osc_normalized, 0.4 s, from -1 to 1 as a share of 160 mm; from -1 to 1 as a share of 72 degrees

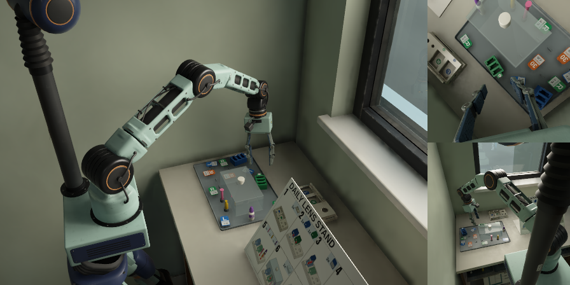R 584 259 83, 0 -21 -98, -86 50 -11, 65. Base. Camera 63 -978 1110, 22 79 -58, 96 -29 -4

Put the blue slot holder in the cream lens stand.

[-0.093, 0.191, -0.016, 0.040, 0.084, 0.456, 0.24, 0.000, 0.000, 0.000]
